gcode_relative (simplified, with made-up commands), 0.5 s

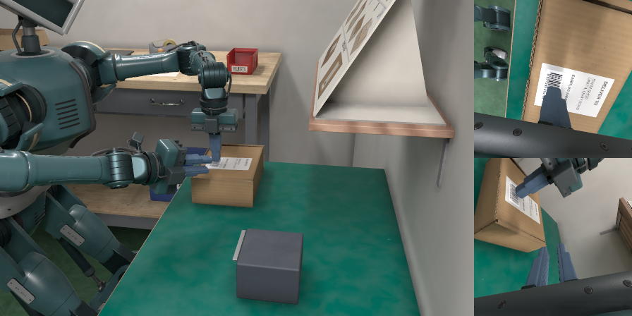R 474 -129 134, 67 71 -21, 31 -1 95, 15. L 469 29 89, 1 0 -100, 100 -1 1, 0. Base. Camera 698 -1086 568, -14 91 -39, 99 15 -1

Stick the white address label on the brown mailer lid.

T2 G91 G1 X-3.0 Y-0.2 Z-11.7
